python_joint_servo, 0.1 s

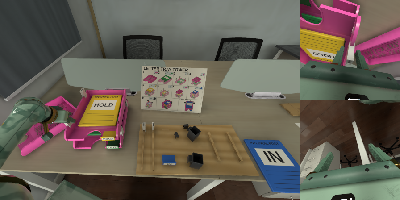R joints -45 -3 19 122 39 -59 -8, 169 -326 725, 41 0 -91, -2 100 -1, 110. L joints -22 40 36 120 72 -98 47, 335 532 912, 41 17 -89, -37 93 0, 36. Torso joints 365. Base. Head 20 44. Camera 134 28 1405, 68 25 -69, 34 -94 0
right.servo_j([-0.785, -0.048, 0.331, 2.132, 0.680, -1.024, -0.145])
right.gripper.move(0.110)
left.servo_j([-0.393, 0.702, 0.621, 2.090, 1.260, -1.704, 0.817])
left.gripper.move(0.036)
torso.move(0.365)
base.move(0.000, 0.000, 0.000)
head.move(0.349, 0.767)

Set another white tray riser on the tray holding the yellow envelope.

left.servo_j([-0.405, 0.738, 0.653, 2.115, 1.320, -1.744, 0.851])
head.move(0.347, 0.769)
